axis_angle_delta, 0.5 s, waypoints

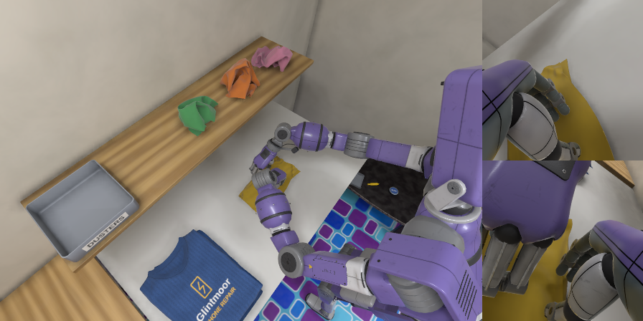R 604 -14 825, 0 0 -100, 20 98 0, 36, tips 15 21 125, 21 72 125, 4 73 125, -12 73 121. L 513 3 821, 0 0 -100, -6 100 0, 36, tips 15 -21 124, 21 -72 125, 4 -72 125, -13 -73 121. Base. Camera 288 509 1826, 36 -42 -83, -76 -65 0

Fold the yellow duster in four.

right position: -0.1 0.3 -2.6; rotation: -0.09 0.10 0.99 0.5; gripper: 3.6; thumb: 0.0 0.0 0.0; index: 0.0 0.0 0.0; middle: 0.0 0.0 0.0; ring: 0.0 0.0 0.0
left position: 0.0 -0.3 -2.6; rotation: 0.08 0.05 -1.00 0.9; gripper: 3.7; thumb: 0.0 0.0 0.0; index: 0.0 0.0 0.0; middle: 0.1 0.0 -0.1; ring: 0.0 0.0 0.0
base: 0.0 0.0 0.0
